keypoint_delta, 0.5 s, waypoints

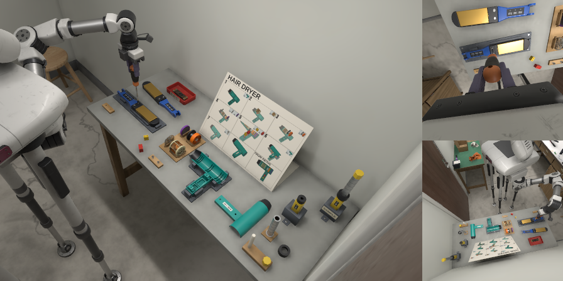R -274 805 1079, 0 100 0, 72 0 -69, 31. Base. Camera 1021, 5 75 66, 100 -7 0

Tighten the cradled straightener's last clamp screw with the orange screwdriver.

R498502502499500452504500548 B500500500
